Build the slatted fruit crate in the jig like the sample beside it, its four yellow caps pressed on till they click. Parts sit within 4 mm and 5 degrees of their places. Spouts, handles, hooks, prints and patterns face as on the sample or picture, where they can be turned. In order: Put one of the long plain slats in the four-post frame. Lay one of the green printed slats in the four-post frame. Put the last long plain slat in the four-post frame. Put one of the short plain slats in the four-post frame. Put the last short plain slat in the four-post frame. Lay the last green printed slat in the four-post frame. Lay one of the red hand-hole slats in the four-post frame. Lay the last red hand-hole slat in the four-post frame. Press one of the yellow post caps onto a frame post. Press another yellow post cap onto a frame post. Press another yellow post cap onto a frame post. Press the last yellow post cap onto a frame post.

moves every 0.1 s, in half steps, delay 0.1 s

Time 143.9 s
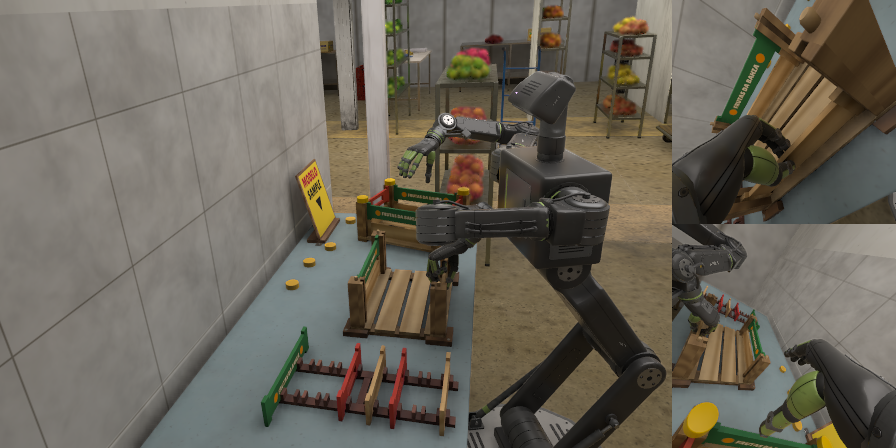C522 R558633653472591470438459433096t515488623i521606624m504606625r487607622l472604602e656617691 L562686566492595469596499470004t516463625i524444625m507445626r490457556l478458551e548616513

Lt501488496i499506498m499506497
L500496498t500496499i500502499m500502499
Lt500501500i500499500m500499500
L500492498t500503500i500497500m500497500
L500472498t500505500i500495500m500495500
L500448498t500510499i500489500m500488499r500501502l501502502e504452500
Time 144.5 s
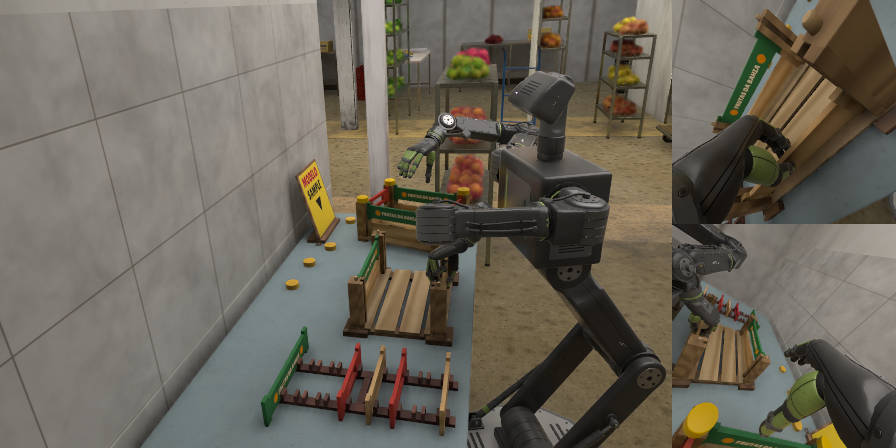C522 R558633653472591470438459433096t515488623i521606624m504606625r487607622l472604602e656617691 L562685566492595470596499470008t516466625i524443625m507443626r490457556l478458551e548616512

L502424498t499508499i500491500m500490499r500502506l501503503e510416500
L502404498t499505500m500494500r500501504l501502505e520394496
L500396494r500501503e530384484
L496400486r500500502l500500503e536396469
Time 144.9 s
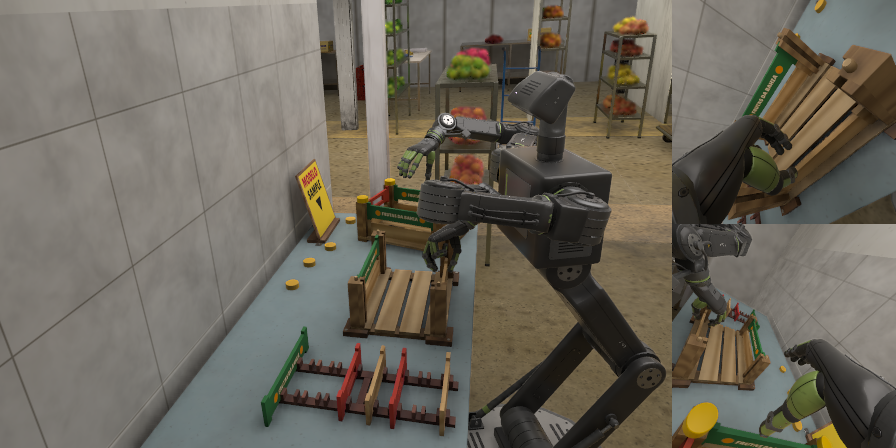C522 R558634653472591470438459433096t515488623i521606624m504606625r487607622l472604602e656617691 L561669566491595470596499471027t515474624i524433625m507432625r490459561l479461554e550599511

L483418462t500499500e531436434
L465442436r500500502l500500502e525476400
L451472417r500500502e526500388
L447494409500498500500r500500502l500500502
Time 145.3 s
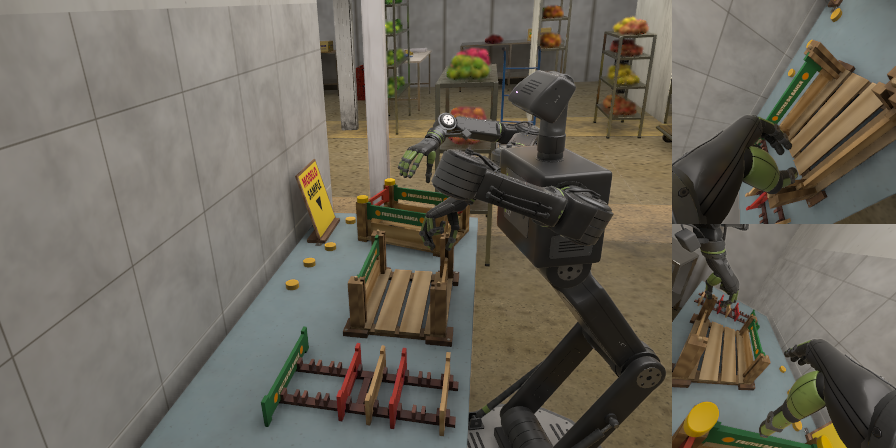C522 R558634653472591470438459433096t515488623i521606624m504606625r487607622l472604602e656617691 L557651559491595469596499471027t515474625i524432625m507432626r490459563l478461557e557584496

L447500409r500500502
L447500409
L447500409r500501501
L447500409
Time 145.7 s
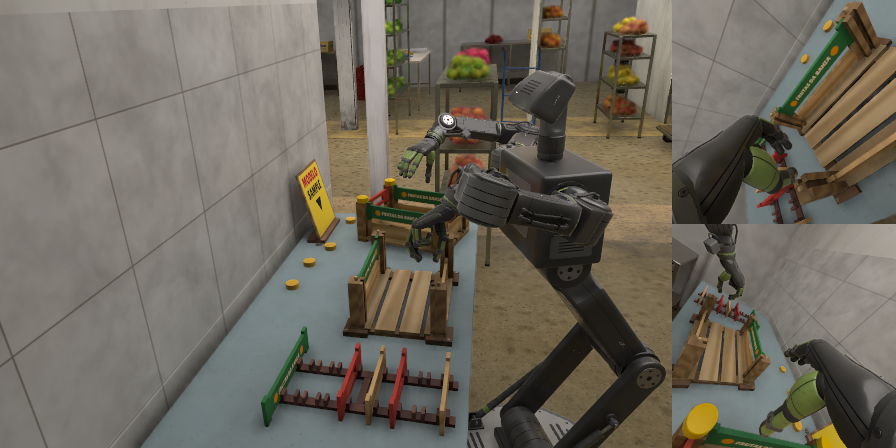C522 R558633653472591470438459433096t515488623i521606624m504606625r487607622l472604602e656617691 L545651539492595469596499471027t515474625i524432625m507432626r490459565l478461559e566589470

L447500409500498502500
L447500409
L447500409
L447500409498498500500
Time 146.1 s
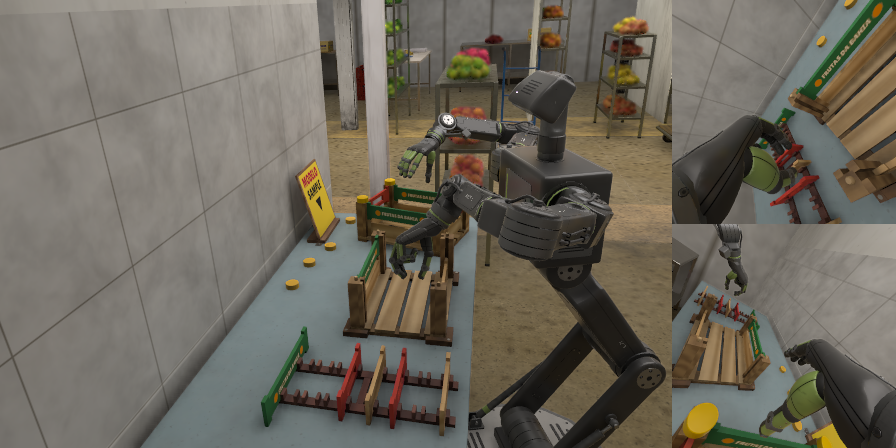C522 R558633653472591470438459433096t515488623i521606624m504606625r487607622l472604602e656617691 L533651518492595469596499472027t515474625i524432625m507432626r490460566l478461559e579597451

L447502407
L447504409500498502500
L449516411
L451530415
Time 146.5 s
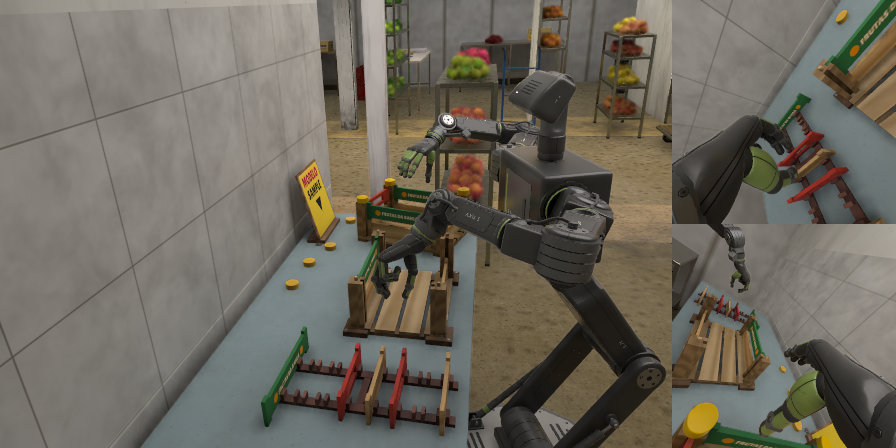C522 R558633653472591470438459433096t515488623i521606624m504606625r487607622l472604602e656617691 L521652498492595468596499474027t515474625i524432625m507432626r490460566l478461559e591604442

L455550427e520524486
L463568439e514522490
L475580458500498502500e502528496
L484582476e494528500
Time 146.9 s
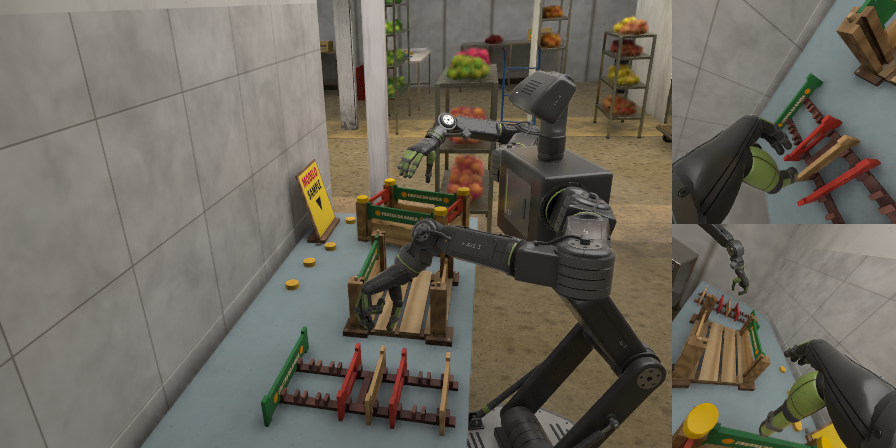C522 R558633652472591470438459433096t515488623i521606624m504606625r487607622l472604602e656617691 L511663482492594468596499474027t515474625i524432625m507432626r490460566l478461559e595610439

L492574490e492522502
L498562496
L500542500
L500524500
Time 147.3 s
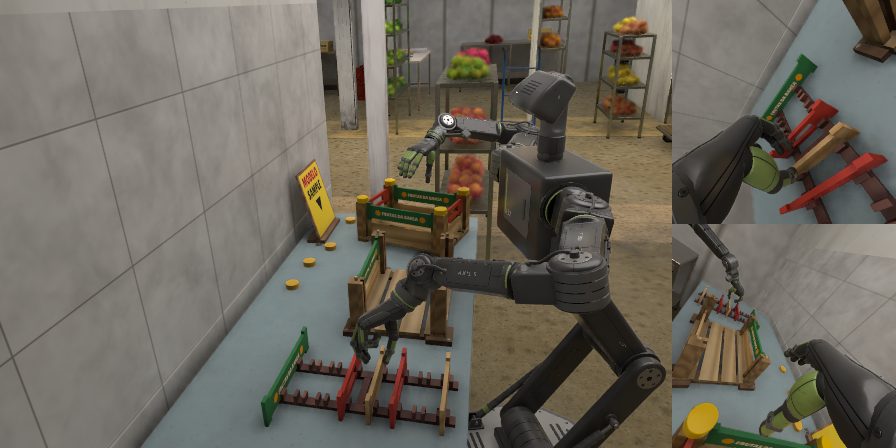C522 R558634652472591470438459433096t515488623i521606624m504606625r487607622l472604602e656617691 L509680478492594468597499474027t515474625i524432625m507432626r490460566l478461559e594615439

L502510500
L502504500
hold
hold
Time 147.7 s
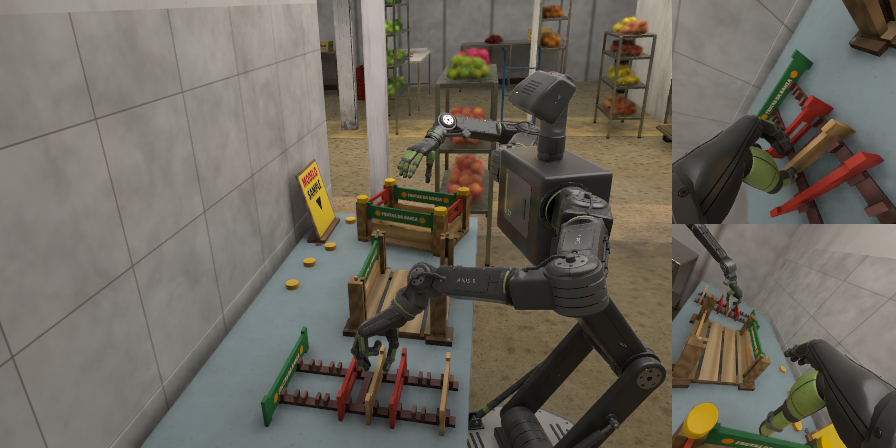C522 R558633653472591470438459433096t515488623i521606624m504606625r487607622l472604602e656617691 L509684478492594468597500474027t515474625i524432625m507432626r490460566l478461559e593616439

hold
hold
hold
L500498502
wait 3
L500522500500502500500t500495500i499504500m500506500
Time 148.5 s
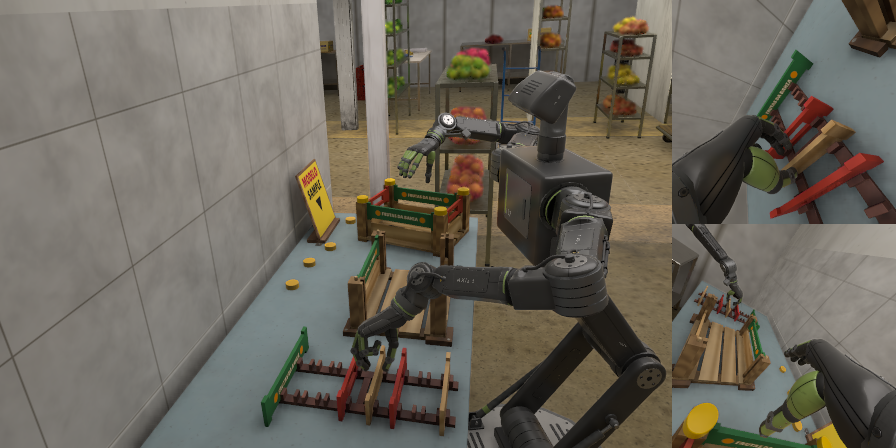C522 R558633653472591470438459433096t515488623i521606624m504606625r487607622l472604602e656617691 L509684478492594468597500474027t515474625i524432625m507432626r490460566l478461559e593616439

L500544500
L500542500t500495500i500505500m500506500
L500526500t500495500i500504500m500506500
L500512498t500495500i500504500m500506500
